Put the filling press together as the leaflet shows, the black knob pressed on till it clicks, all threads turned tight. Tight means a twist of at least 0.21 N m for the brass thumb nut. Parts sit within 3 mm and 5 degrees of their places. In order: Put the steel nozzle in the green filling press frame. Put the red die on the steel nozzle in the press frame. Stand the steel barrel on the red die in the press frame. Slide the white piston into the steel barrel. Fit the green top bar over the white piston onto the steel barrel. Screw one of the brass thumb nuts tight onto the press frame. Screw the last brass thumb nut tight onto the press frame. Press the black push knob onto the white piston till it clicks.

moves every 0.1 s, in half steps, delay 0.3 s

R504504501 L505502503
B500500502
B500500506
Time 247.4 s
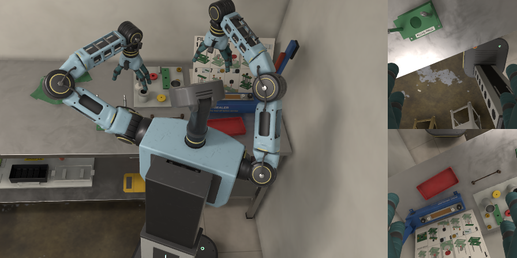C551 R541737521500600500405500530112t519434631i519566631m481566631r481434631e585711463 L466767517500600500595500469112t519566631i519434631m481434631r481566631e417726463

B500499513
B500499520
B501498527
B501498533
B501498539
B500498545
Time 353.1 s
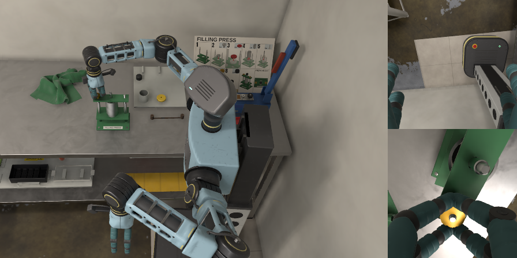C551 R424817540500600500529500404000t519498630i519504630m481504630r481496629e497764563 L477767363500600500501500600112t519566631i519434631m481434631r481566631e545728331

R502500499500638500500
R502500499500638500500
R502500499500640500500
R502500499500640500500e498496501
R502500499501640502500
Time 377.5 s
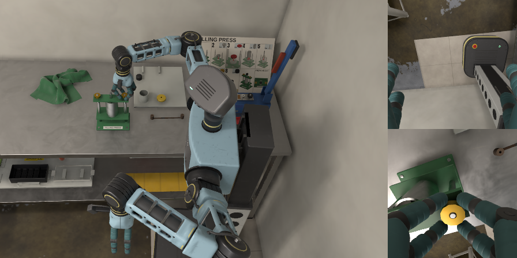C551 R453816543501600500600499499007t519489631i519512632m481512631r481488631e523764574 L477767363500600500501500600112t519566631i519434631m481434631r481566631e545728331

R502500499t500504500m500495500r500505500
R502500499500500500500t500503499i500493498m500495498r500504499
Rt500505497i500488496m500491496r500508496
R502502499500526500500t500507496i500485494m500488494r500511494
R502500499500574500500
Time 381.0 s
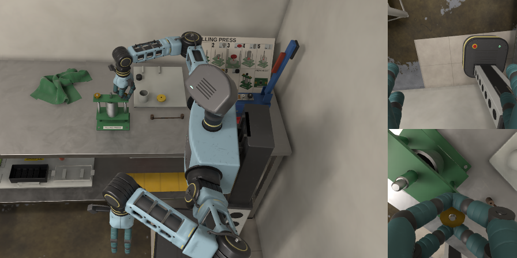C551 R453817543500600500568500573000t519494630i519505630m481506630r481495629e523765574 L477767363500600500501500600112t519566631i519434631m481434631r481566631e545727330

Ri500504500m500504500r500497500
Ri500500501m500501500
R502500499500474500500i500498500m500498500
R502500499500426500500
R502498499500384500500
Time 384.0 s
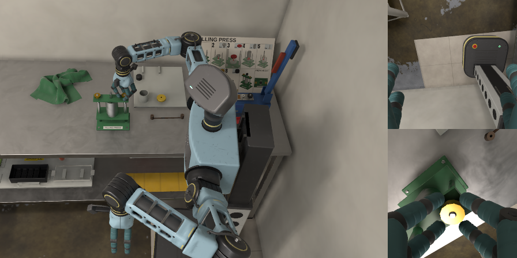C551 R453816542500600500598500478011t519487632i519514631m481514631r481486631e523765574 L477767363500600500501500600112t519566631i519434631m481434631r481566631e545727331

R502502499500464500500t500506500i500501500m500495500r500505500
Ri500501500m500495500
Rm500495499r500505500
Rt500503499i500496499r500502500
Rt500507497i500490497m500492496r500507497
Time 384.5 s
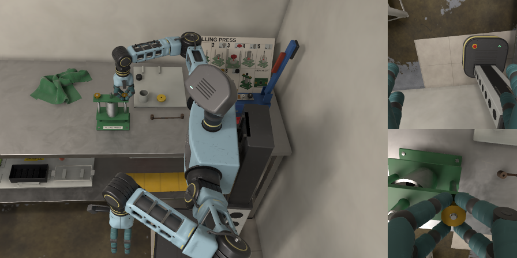C551 R453816543500600500597500523001t519494632i519511631m481508632r481492631e523765574 L477767363500600500501500600112t519566631i519434631m481434631r481566631e545727331

Rt500509495i500486494m500487493r500511494
R504502499i500488495m500488494
R504502501t500506497i500491496m500490496r500508496
hold
hold
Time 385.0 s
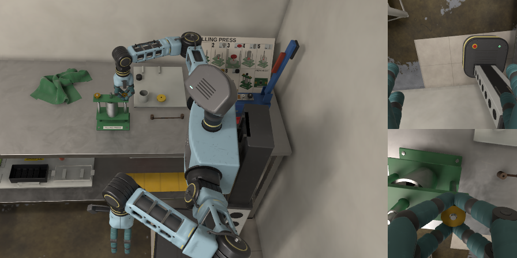C551 R453817543500600500597500523000t519499629i519506630m481506631r481494630e523765574 L477767363500600500501500600112t519566631i519434631m481434631r481566631e545727331

R502502499500548500500t499503499
R502502499500598500500
R502502499500636500500
R502502499500648500500t499504498i500493497m500491495r500508496
R502502499500650500500t499505497i500491496m500490494r500510495
R502502499500652500500t499506497i500490496m500489494r500511495
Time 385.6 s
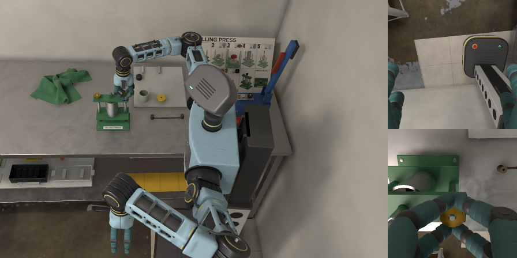C551 R454817543500600500600500491000t519499630i519505630m481504631r481495630e523765574 L477767363500600500501500600112t519566631i519434631m481434631r481566631e545727331

R502502499500652500500
R502500499500652500500
R502500499500652500500i500490495
R502502499500652500500
R502502499500652500500
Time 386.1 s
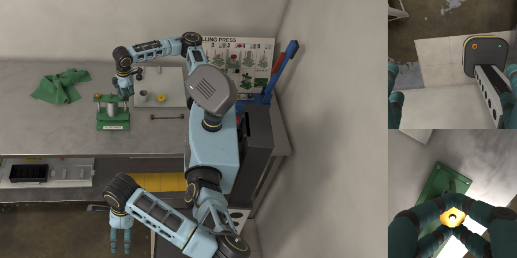C551 R454817543500600500528500404000t519498630i519505630m481504630r481496630e523765574 L477767363500600500501500600112t519566631i519434631m481434631r481566631e545727331

R502502499500650500500
R502500499500650500500
R502500499500652500500
R502502499500652500500
R502502499501652502500
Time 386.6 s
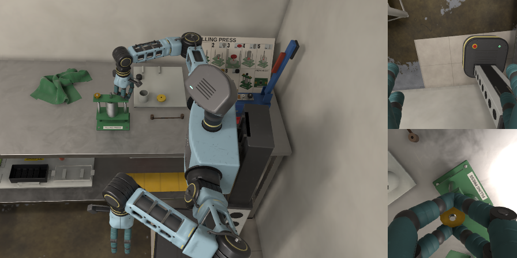C551 R454817543500600500436500423000t519498630i519505630m481503630r481496630e523766574 L477767363500600500501500600112t519566631i519434631m481434631r481566631e545727331

R502502499501652502500
R502500499500652500500
R502500499500652500500
R502502499500652500500
R502502499502652499500e497494503
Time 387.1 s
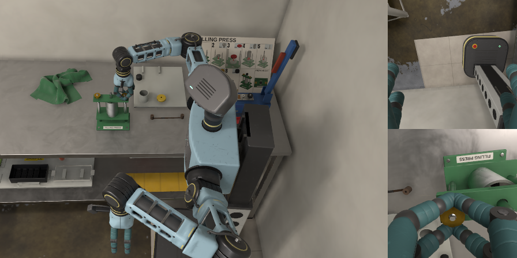C551 R454817543500600500403500522000t519498630i519505630m481504630r481496630e523766574 L477767363500600500501500600112t519566631i519434631m481434631r481566631e545727331

R502502499500652500500
R502500499500652500500
R502500499500650500500
R502502499500650500500
R502502499502644499500i500491495r500509495
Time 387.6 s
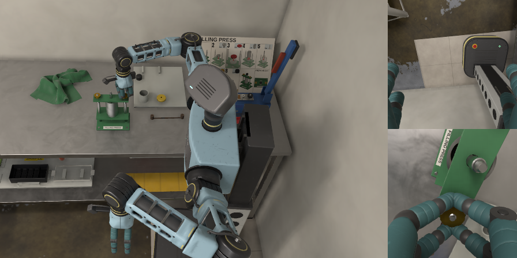C551 R454817543500600500475500597000t519498630i519505630m481504630r481496630e523765574 L477767363500600500501500600112t519566631i519434631m481434631r481566631e545727331

R502500499502604499500t499501498i500495497m500495497r500504497
R502500499500556500500t499493501i500504500m500505500r500496500
Rt499487501i500510501m500511501r500490501
Rt499486502i500512502m500511501r500489502
Rt500489501i500511502m500511501r500489502
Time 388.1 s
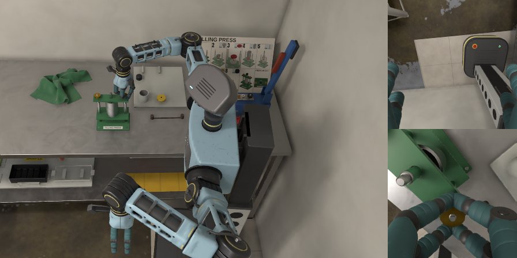C551 R453817543501600500565500576000t519498629i519505629m481504630r481495630e523766574 L477767363500600500501500600112t519566631i519434631m481434631r481566631e545727331

R502502499t500496501i500505501m500505501r500494501
Ri500501500m500501500r500498500
R502502499500492500500t500501500i500499500r500501500
R502500499500452500500
R502498499500404500500
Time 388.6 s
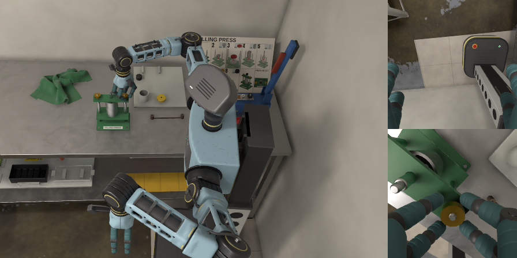C551 R453817543500600500568500573017t518483631i519517631m481517631r481483631e523765574 L477767363500600500501500600112t519566631i519434631m481434631r481566631e545727331

R502498499500368500500t500501500
R503498501500354500500
R503498501500350500500
R503498501500350500500
R502498499500350500500
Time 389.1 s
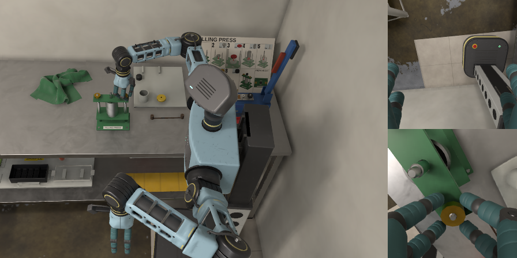C551 R453816543501600500511500599015t518484631i519516631m481516631r481485631e523766574 L477767363500600500501500600112t519566631i519434631m481434631r481566631e545727331

R502500499500348500500
R502500499500348500500
R502502499498348501500
R502500499498348501500
R502500499500348500500
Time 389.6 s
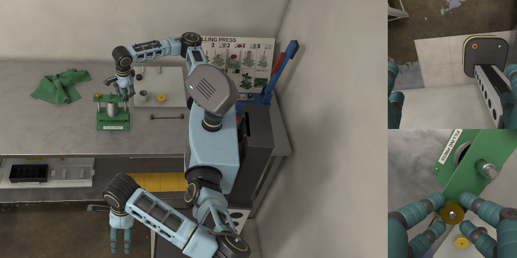C551 R454816543500600501423500564015t518484631i519516631m481516631r481485631e523766574 L477767363500600500501500600112t519566631i519434631m481434631r481566631e545727331

R502500499500350500500
R502502499500350500500
R502502499500350500500
R502502499500348500500
R502502499500348500500
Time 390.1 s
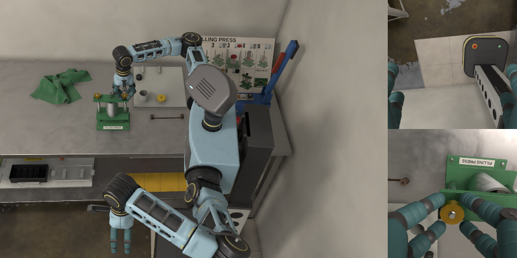C551 R453816543500600500408500461015t518484631i519516631m481516631r481485631e523766574 L477767363500600500501500600112t519566631i519434631m481434631r481566631e545727331

R502502499500348500500
R502502499500348500500
R503502501500348500500e499494503
R503502501500348500500
R502502499500350500500
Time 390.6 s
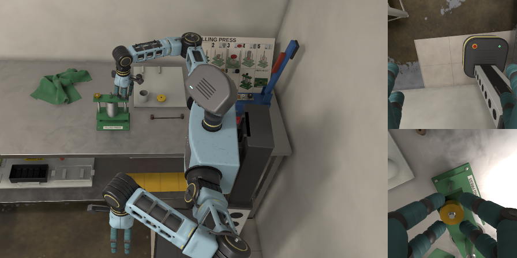C551 R453816543500600500492500400015t518484631i519516631m481516631r481485631e523766574 L477767363500600500501500600112t519566631i519434631m481434631r481566631e545727331

R504504499500350500500
R502504499500348500500t500506500i500495500m500495500r500505500
R502506499500348500500
R502506499500356500500t500506500i500495500m500495500r500506500
R502504499500398500500t500506500i500495500m500495500r500506500
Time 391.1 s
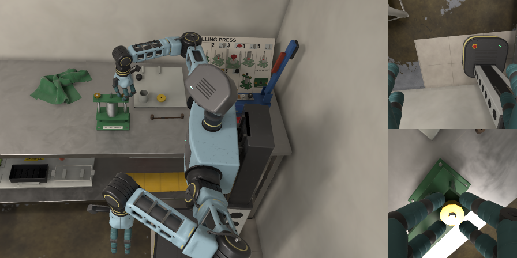C551 R454816543501600500585499447015t518485631i519516631m481516631r481485631e523766574 L477767363500600500501500600112t519566631i519434631m481434631r481566631e545727330

R502502499501444502500t500506500i500495500m500495500r500506500
Ri500495500m500495500r500505500
Ri500499500m500495500r500501500
Rt500504498i500495498m500495498r500505498
Rt500507496i500490495m500491495r500510495
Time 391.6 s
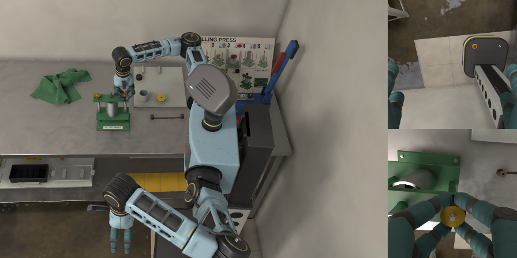C551 R453817543500600500597500523000t519494632i519509631m481509631r481492632e523766574 L477767363500600500501500600112t519566631i519434631m481434631r481566631e545727330

R502502499500526500500t500509495i500486493m500488493r500514493
R502502499500574500500
R504500499500616500500t500506498i500490496m500492497r500510496
R504500499500642500500t499505498i500492496m500492496r500510495
R504500499500648500500i500491496m500492496r500509495
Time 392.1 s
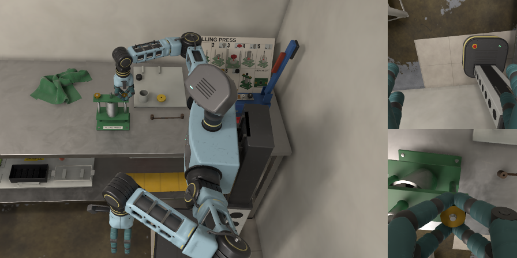C551 R453817543500600500600500510000t519498630i519505630m481505630r481495631e523766574 L477767363500600500501500600112t519566631i519434631m481434631r481566631e545727330

R502500499500652500500t499507496i500490495m500490495r500511494
R502500499500652500500
R502500499500652500500
R504500499500652500500
R502500499500652500500
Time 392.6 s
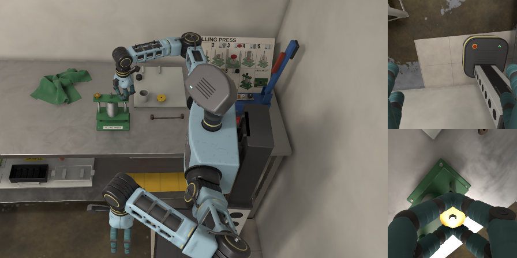C551 R453817543500600500558500418000t519498630i519504630m481504630r481497630e523766574 L477767363500600500501500600112t519566631i519434631m481434631r481566631e545727331

R502500499500652500500
R502500499500650500500
R502500499501650502500
R502500499501652502500e499494503
R502500499500652500500
